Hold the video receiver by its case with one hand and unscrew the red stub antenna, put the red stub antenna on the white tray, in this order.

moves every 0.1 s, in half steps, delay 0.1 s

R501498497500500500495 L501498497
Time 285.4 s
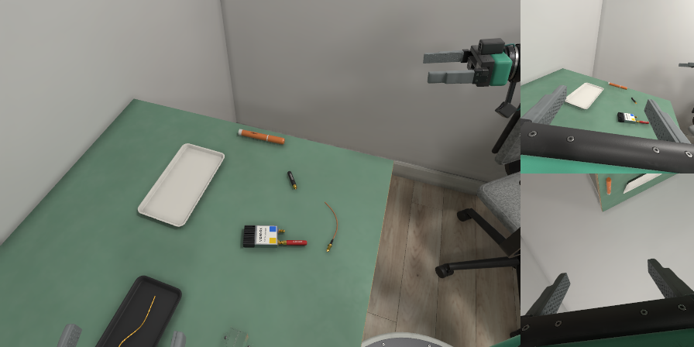C552 R581608399405519527469473409110e677654326 L457599275509506599600500492110e516635164

R498498496494500500500 L499494503498506501500e478506509
R492498492484498502495 L498486512496518502495e446516522
R485500489473496503500 L498484522496526502500e420510527
R480500484467496503495 L502488530494532502500e410494523
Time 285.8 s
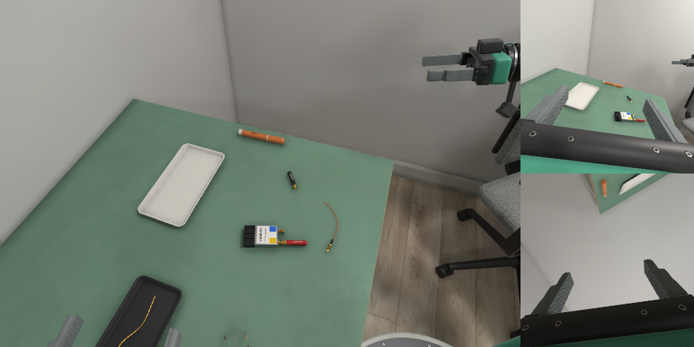C552 R579608398405520524470465411100e677654326 L457597277517508598598500483105e510637167

R482496482464496502500 L510492535493534505500e409484521
R482496482464496502495 L517496536494534507496e413480525
R482498482464496502500 L520500537496534506500e419482529
R480496482463496500495 L523504538497534508497
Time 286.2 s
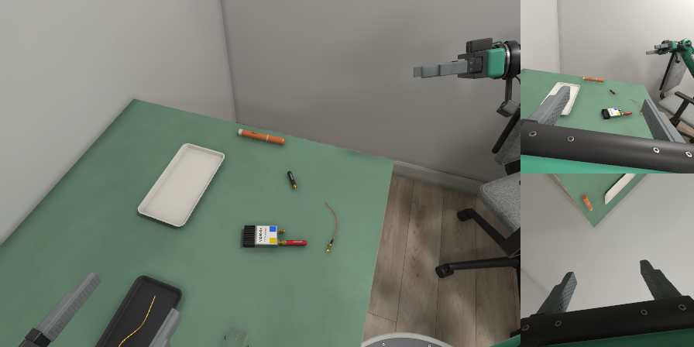C552 R575608395404523515474441424090e673653329 L459597285542514590591502458101e491635172

R482496482462498498500 L526508537498536510500
R482496482462498498495 L526510537496534510500
R482496482464498498500 L526512537496532512500
R482496484464498498495 L528514536497534514495
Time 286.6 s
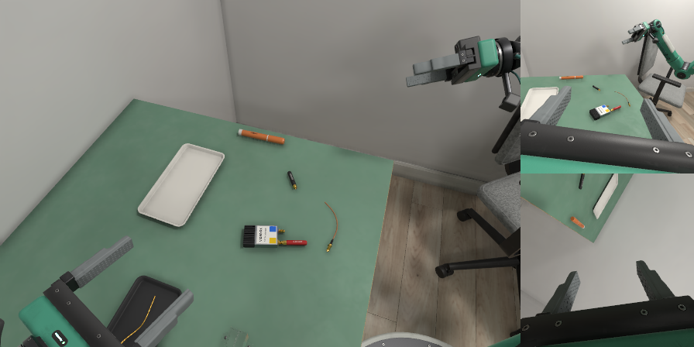C552 R570607391404527506474422443080e669651332 L464599294563520575576507435098e474631180

R482496484464498498500 L528516536497532514500
R482496484464498496495 L529518538498530516500e435464542
R483496481463500494500 L529520538499530518500e436458544
R483496481463500494495 L529522538498530520496
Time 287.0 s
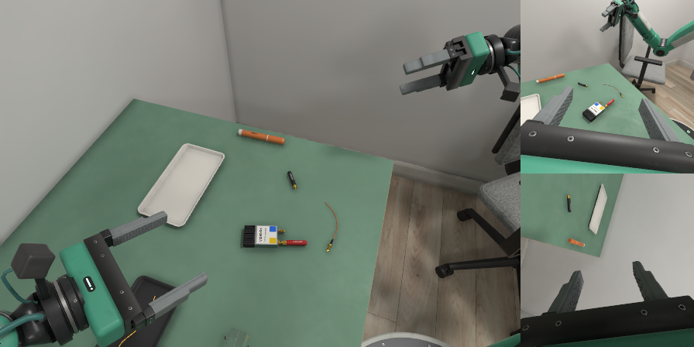C552 R565607387405531496472409470070e665649336 L471604304578531555554514417093e456623192

R482496484465498493500e474494511 L528526536498528522500
R482498484465498493495 L528528536499526524497
R482496482464500491500 L528528536497526525500
R484498483466502491495 L526530537496524528500
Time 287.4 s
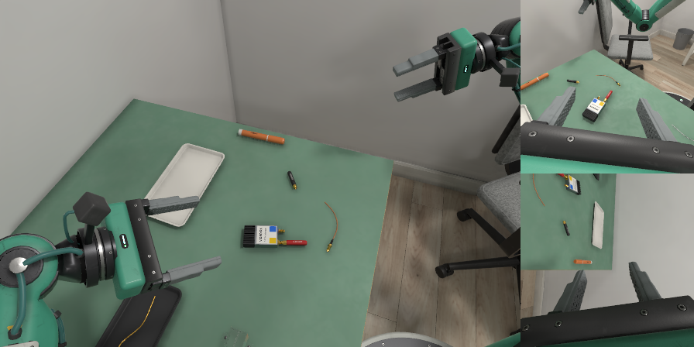C552 R560606384406533487468406493060e661648338 L476610311581543540534520408086e447615200

R483498481466500491500 L526532537497520529500
R482498482465500489495 L524534536497518529496
R482498484465500489500 L523534534495518530500
R482502484465502489495 L520536533494514533497
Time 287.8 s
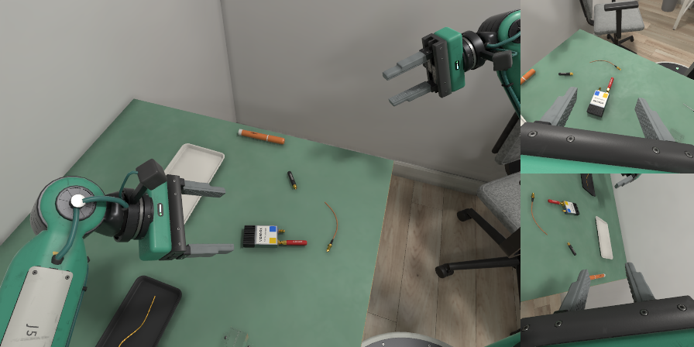C552 R556606381409536478460410519050e657646341 L481618320575562525514522404082e436600212

R482502484466502486500e475494508 L519536531492512534500
R484502483468500485495 L519536529492510534500
R482502484468502485500 L517538525491508534500
R482504484466502486495 L516540522489506535495e497396590
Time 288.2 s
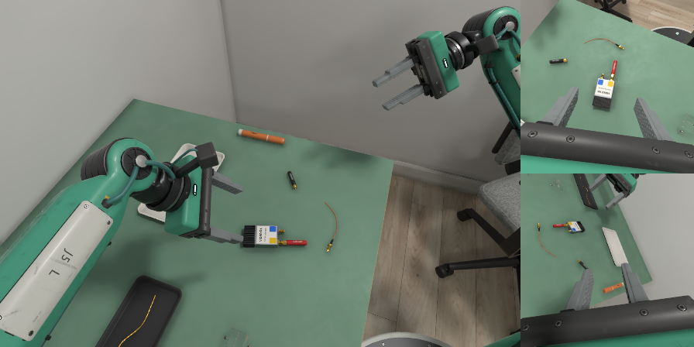C552 R551607377413538468451425545040e652644343 L486628328556582513498517401079e429569232

R484504483468502485500 L512540519488502533500e505410589
R485506485469502483495 L510540513487500531500
R488506488471502482500 L506536508487500531500
R492504490474502485500 L503534503486498528500
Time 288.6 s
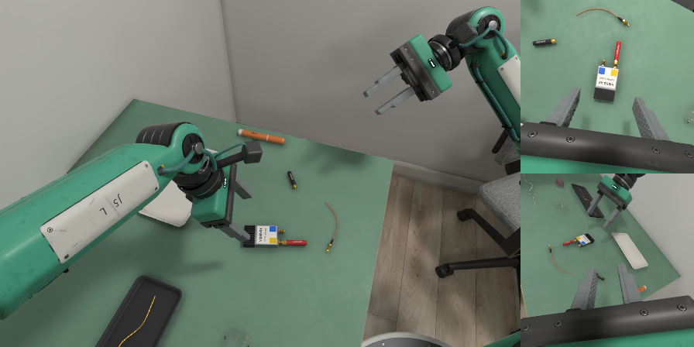C552 R547609374417540461444443560030e649642344 L488636331537593504494507400074e430555247

R497502493484502492500 L503524501491498519500
L500508500497500508497
L501498497501500502497
R501496497500500500500
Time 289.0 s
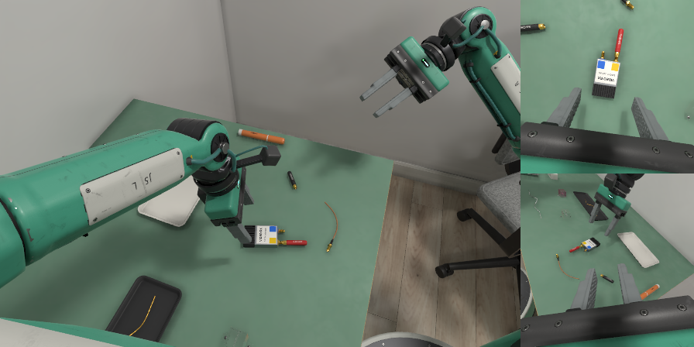C552 R546610373419540458442452566030e647641345 L488641332526597499494500400071e434546259

hold
hold
hold
hold
hold
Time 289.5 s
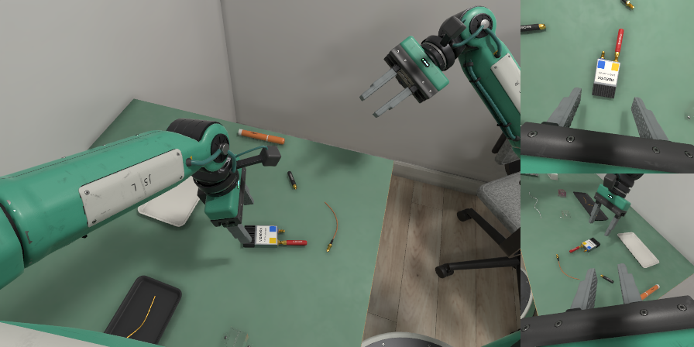C552 R546609373419540458442452566030e647641345 L488641332526597499495501400071e433547259

hold
R503498497 L503496497
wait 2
R504498498497502497500 L504500498
R504498498475512487500e494502500 L509516501498500501500
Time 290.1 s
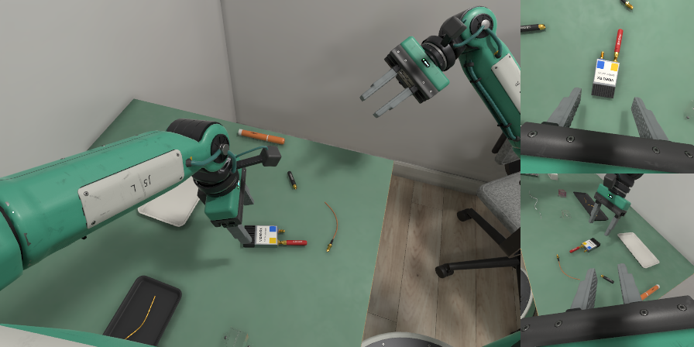C552 R546609373419540458442452566030e647641345 L488640332526597499495501400071e433547258

R504496498453522476500 L512534504
R502498499445528471500 L512546504
R502498499442530470500 L513550501
R501498497442528470500e497498499 L511546500
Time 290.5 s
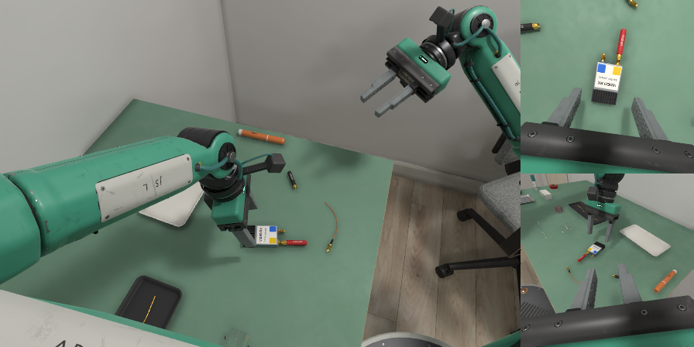C552 R546609373419540458450490586030e647641345 L490649333526597498495500400071e435547267

R503498497441528468500 L508540499500500500491
R503498497443528467500 L507530497
R502498499447526472500e496500502 L506520498
R502498499467516483500 L504508498
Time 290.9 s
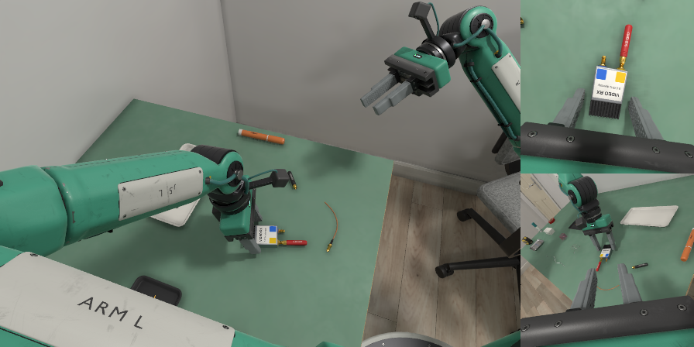C552 R546609373419541457470534589030e648641345 L492657333526597498495499400062e436549271

R501498497489506494500
L501498497
R504498498 L501498497501500502460
L502498499501500502460
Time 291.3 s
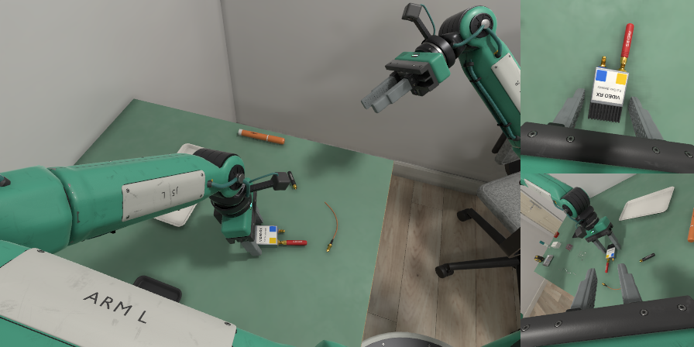C552 R546609373419540457480549585030e647641345 L492658332526597498495499400062e436549272

L502496499500500500460
L502498499500500500490
L502498499500500500490
L501498497500500500490
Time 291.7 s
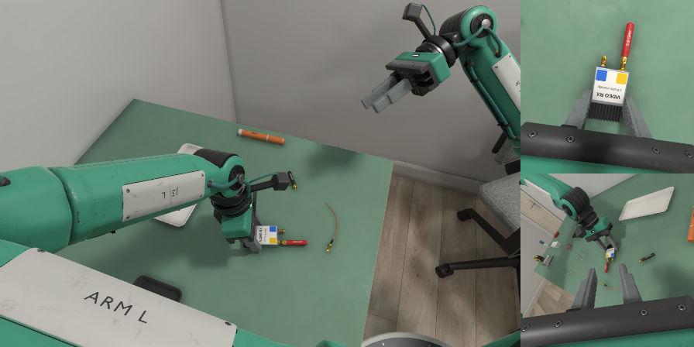C552 R546609373419540457480549585030e647641345 L492658333526597498495500400043e436549272

hold
hold
L504498498
hold
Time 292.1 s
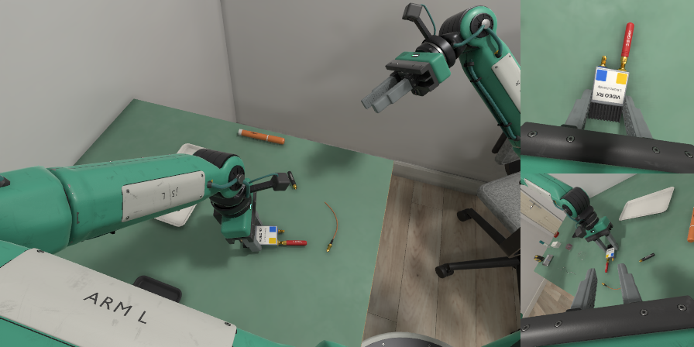C552 R546609373419540457480549585030e647641345 L492658332526597498495500400043e436549272

hold
hold
L504478500501496497500
L509456505501492493500
L518438518504484488500
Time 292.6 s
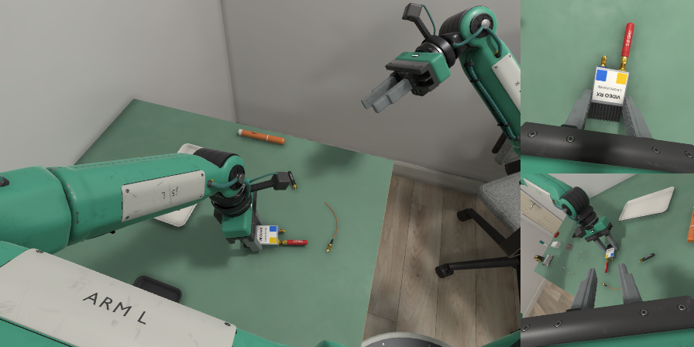C552 R546609373419540457480549585030e647641345 L492657333526596499496500400043e436549271

L531430533506476482500
L541432546507472480500
L549438555507472480500
L554444562507472480500
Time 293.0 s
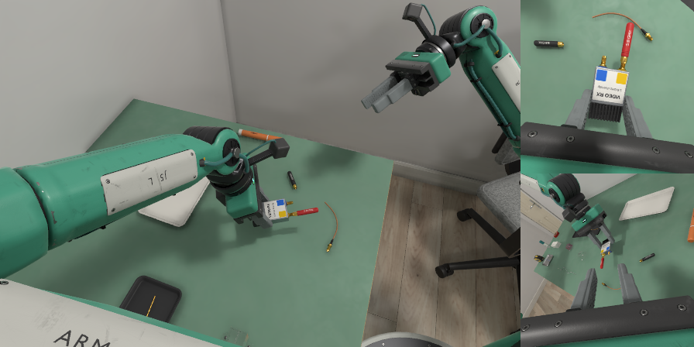C552 R546609373419540457480549585030e647641345 L498643339537592507512503401043e435547266

L555448564506472478500
L554448562508472477500
L548450558509472479500
L538456545508476482500
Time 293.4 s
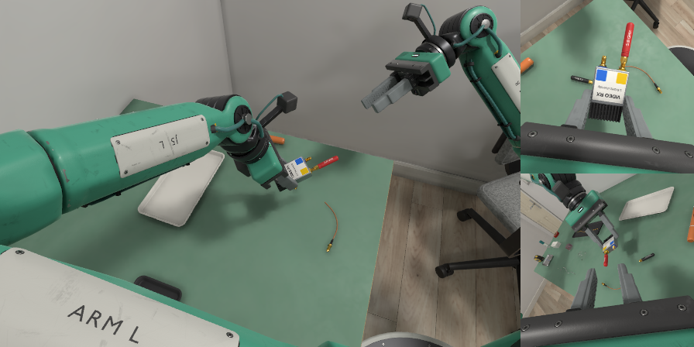C552 R546609373419540457480549585030e647641345 L511630355550584523536503407043e438543273

L528466532505480485500
L518480516503488492500
hold
L502498499502500499500
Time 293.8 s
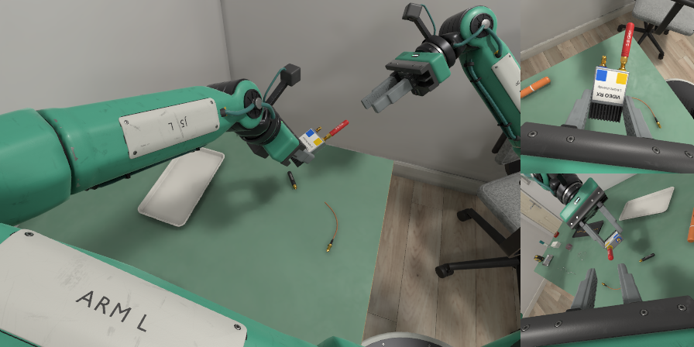C552 R546609373419540457480549585030e647641345 L516624361554578531548502412043e439542274

hold
L501498497
R499500498
R482508492498500501500
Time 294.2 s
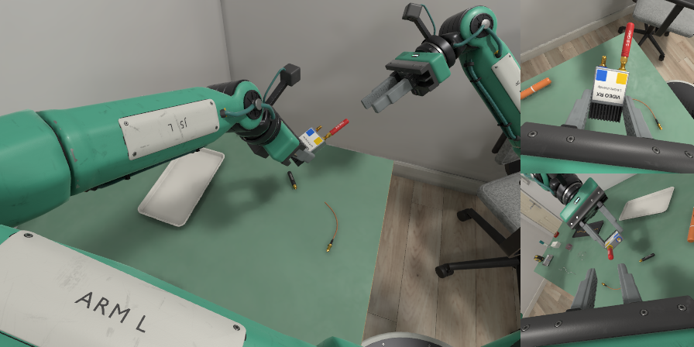C552 R546609373419540457480549585030e647641345 L516624361554578531548502412043e439542274

R463518485497500499500
R456522482497502497500
R457520481495502498492
R467516483495502498500
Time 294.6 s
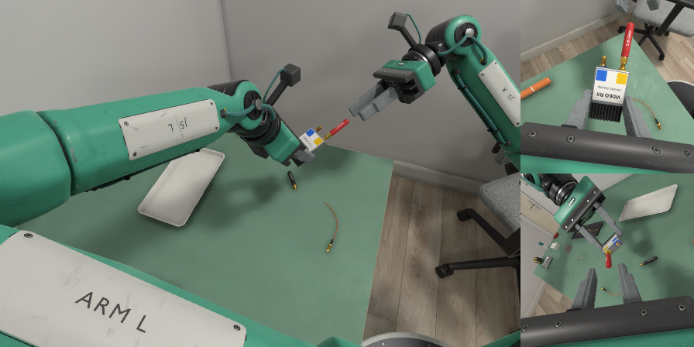C552 R538613370419540457481551584030e642642343 L516624361554578531547502412043e439542274

R478510488497502497500
R490504491
hold
hold
